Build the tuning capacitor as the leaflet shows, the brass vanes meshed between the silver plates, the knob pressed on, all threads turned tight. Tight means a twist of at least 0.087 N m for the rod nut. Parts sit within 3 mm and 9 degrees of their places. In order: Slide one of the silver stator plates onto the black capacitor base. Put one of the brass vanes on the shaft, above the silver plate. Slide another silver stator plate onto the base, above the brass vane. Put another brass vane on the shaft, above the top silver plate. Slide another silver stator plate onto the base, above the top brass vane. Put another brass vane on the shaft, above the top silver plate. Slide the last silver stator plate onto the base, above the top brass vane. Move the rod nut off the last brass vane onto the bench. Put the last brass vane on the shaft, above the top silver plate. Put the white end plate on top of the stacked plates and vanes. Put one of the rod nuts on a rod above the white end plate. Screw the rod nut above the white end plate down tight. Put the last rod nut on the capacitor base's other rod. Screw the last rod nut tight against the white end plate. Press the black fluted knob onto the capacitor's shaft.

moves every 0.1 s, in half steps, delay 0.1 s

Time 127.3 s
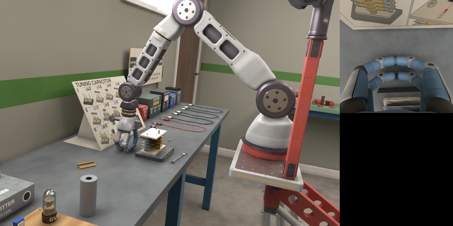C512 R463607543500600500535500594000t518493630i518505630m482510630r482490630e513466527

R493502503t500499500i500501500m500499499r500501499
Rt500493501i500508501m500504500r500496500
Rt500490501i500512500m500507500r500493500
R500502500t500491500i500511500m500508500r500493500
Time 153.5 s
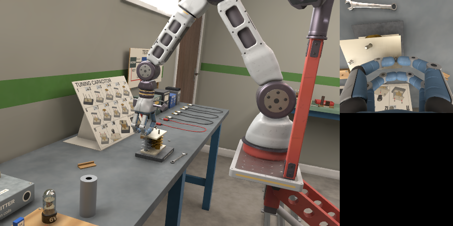C512 R481584532500600500454500411005t518489630i518510630m482506629r482494629e534444517

R513502509500604500500t500506497i500489494m500492495r500508495
R514502507500602500500
R514502504500592500500t500508496i500488493m500490494r500510494
R513502502499576502500
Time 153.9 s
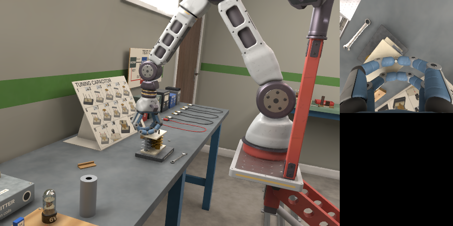C512 R483584534500600500406500467005t518489630i518510630m482506629r482494629e535443518

R507502500500546500500
R503502499500516500500t500506497i500490495m500492496r500508496
R500502500500496500500t500502499i500496498m500497499r500503499
R497502501500484500500t500499500i500500499m500501500r500499500
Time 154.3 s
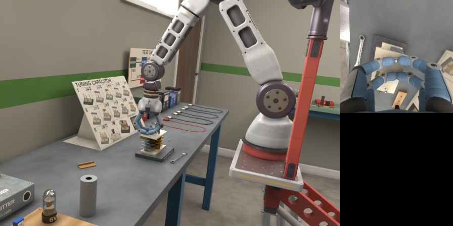C512 R485584534500600500400500503005t518490630i518510631m482506629r482494629e536443519

R494502498500460500500i500501500
R489502498500436500500t500498500
R488500497501414498500t500498500i500502500m500501499r500499499
R487500494503402499500t500496500i500504500m500503500r500497500
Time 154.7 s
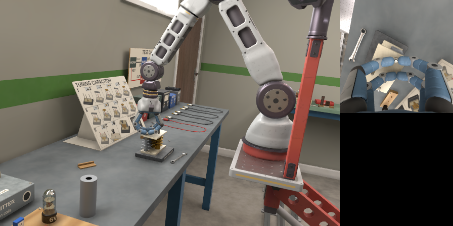C512 R484584534500600500403500477007t518489630i518511630m482507630r482493630e536443519

R487500491502396501500t500495500i500506500m500507500r500493500
R486500488500394500500t500497500m500507501r500493501
R490500486500394500500i500502501
R494500484500394500500t500504501i500498500m500498501r500501501
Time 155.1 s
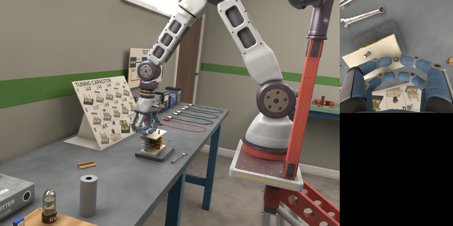C512 R481584532500600500444500417016t518484630i518516630m482512630r482487630e534444518

R498500484500394500500t500507501i500495500m500496501r500504501
R500500483500396500500m500495500
R503500485502408501500t500505500i500495500m500495500r500505500
R503500488502426501500t500499499i500495500m500495500r500505500
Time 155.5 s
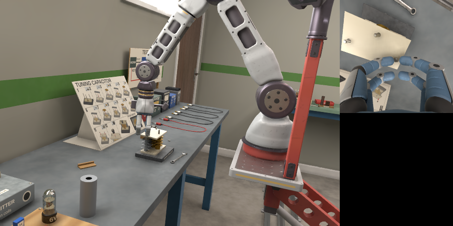C512 R480584529500600500517500401008t518489631i518513631m482511631r482489631e534444516

R504502493500460500500i500495500m500495500r500505500
R501502498500490500500t500500499i500499499m500499499r500501499
Rt500505498i500496497m500496497r500504497
hold
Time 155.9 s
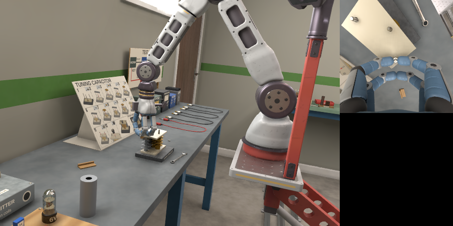C512 R481584527500600500549500413006t518488630i518510631m482507631r482493631e534444515

hold
Ri500495498m500496498r500504498
R500500500500502500500
R500500500500504500500
R499502502500512500500
